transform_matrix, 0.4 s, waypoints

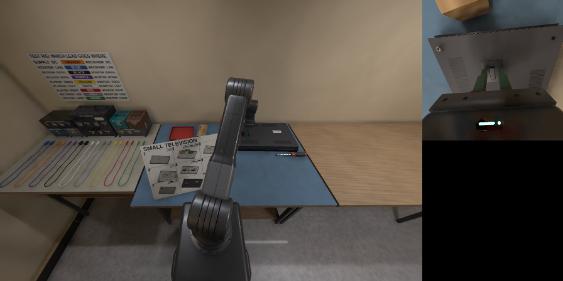R 685 -253 65, 0 0 -100, 100 -2 0, 25. Base. Head 0 45. Camera -86 -1 757, 71 0 -71, 0 -100 0
matrix: 0.016 1.000 0.001 0.685 1.000 -0.016 0.000 -0.253 0.000 0.001 -1.000 0.065; gripper: 0.025
base: 0.000 0.000 0.000
head: 0.001 0.785

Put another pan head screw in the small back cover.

matrix: 0.021 1.000 0.001 0.685 1.000 -0.021 0.001 -0.252 0.001 0.001 -1.000 0.075; gripper: 0.023
